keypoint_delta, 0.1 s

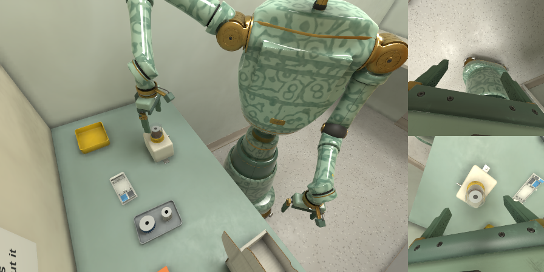R -168 536 554, 0 100 1, -18 1 -98, 110. L 444 830 317, 0 100 0, -97 0 24, 110. Base. Camera 1554, 4 75 66, 100 -5 0

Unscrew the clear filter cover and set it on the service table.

R500505500501501500501501500 L500506500 B500500500
